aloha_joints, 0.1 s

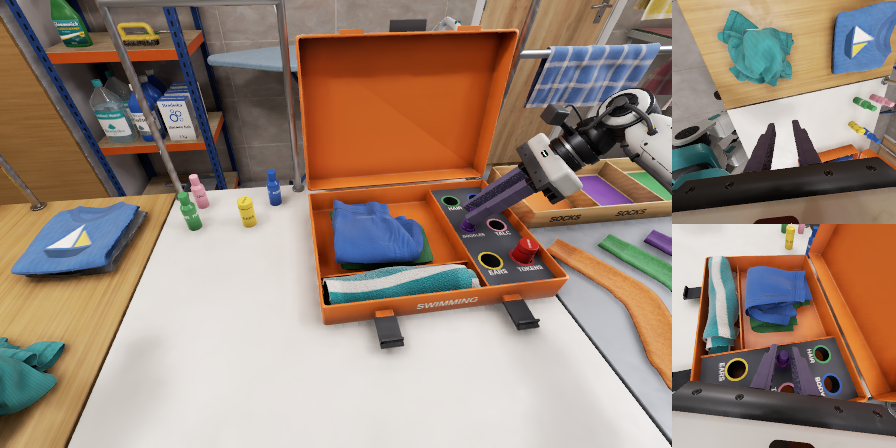R joints 67 49 -50 58 -78 87 -71, 593 -317 880, 16 60 -79, 97 -26 0, 25. L joints 82 86 -50 116 113 -103 -54, 353 355 1021, 14 -26 -96, 99 2 14, 31. Torso joints 291. Base. Head -5 42. Camera 153 -7 1267, 74 -7 -67, -9 -100 0
[1.425, 1.506, -0.877, 2.026, 1.966, -1.795, -0.936, 0.24, 1.166, 0.847, -0.880, 1.012, -1.368, 1.521, -1.237, 0.20, 0.291, 0.000, 0.000, 0.000, -0.088, 0.734]

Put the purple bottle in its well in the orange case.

[1.425, 1.506, -0.877, 2.026, 1.966, -1.795, -0.936, 0.24, 1.166, 0.847, -0.880, 1.012, -1.368, 1.521, -1.237, 0.24, 0.291, 0.000, 0.000, 0.000, -0.087, 0.734]
